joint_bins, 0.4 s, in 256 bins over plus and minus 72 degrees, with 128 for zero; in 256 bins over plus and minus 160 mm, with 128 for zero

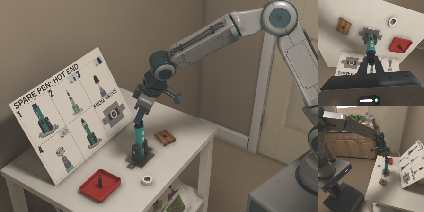R joints 1 35 48 98 -41 43 31, 553 322 177, 29 18 -94, -55 84 -1, 20. Torso joints 483. Camera -438 1085 1151, 61 -52 -60, -65 -76 0

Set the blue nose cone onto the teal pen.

128 128 128 128 128 128 128 120 128
